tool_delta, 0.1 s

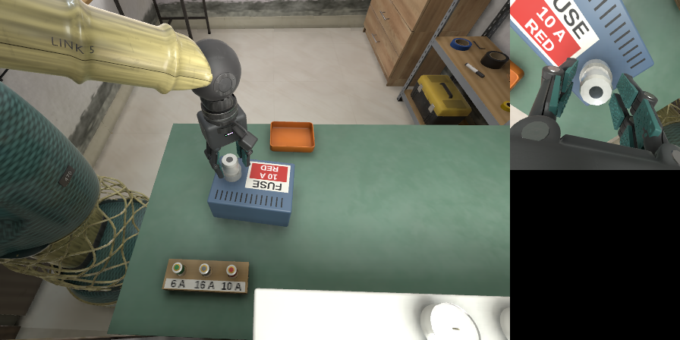R -69 444 327, 0 100 0, -88 0 -47, 54. Camera 599, -2 83 56, 100 3 0

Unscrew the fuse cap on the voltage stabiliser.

R500501501500500522500
